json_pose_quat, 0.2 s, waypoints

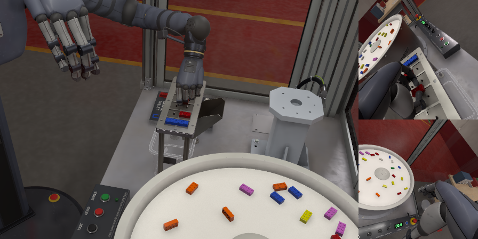R 611 -11 1379, 0 0 -100, 100 0 0, 96, tips 15 -12 123, 21 106 124, 4 106 125, -13 107 122, -28 104 102. L 431 434 976, -1 0 -100, -60 80 1, 4, tips 18 -33 106, 18 -60 108, 7 -45 64, -10 -43 56, -22 -42 51. Base. Camera 1146 -297 1721, -55 56 -62, 68 73 6
{"right": {"position": [0.611, -0.011, 1.379], "rotation": [0.000, -0.707, -0.707, 0.000], "gripper": 0.096, "thumb": [0.015, -0.012, 0.123], "index": [0.021, 0.106, 0.124], "middle": [0.004, 0.106, 0.125], "ring": [-0.013, 0.107, 0.122], "little": [-0.028, 0.104, 0.102]}, "left": {"position": [0.431, 0.434, 0.976], "rotation": [0.003, 0.317, -0.948, -0.002], "gripper": 0.004, "thumb": [0.018, -0.033, 0.106], "index": [0.018, -0.060, 0.108], "middle": [0.007, -0.045, 0.064], "ring": [-0.010, -0.043, 0.056], "little": [-0.022, -0.042, 0.051]}, "base": [0.000, 0.000, 0.000]}

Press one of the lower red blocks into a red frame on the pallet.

{"left": {"position": [0.431, 0.433, 0.977], "gripper": 0.002, "thumb": [0.018, -0.034, 0.106], "index": [0.018, -0.059, 0.108]}}
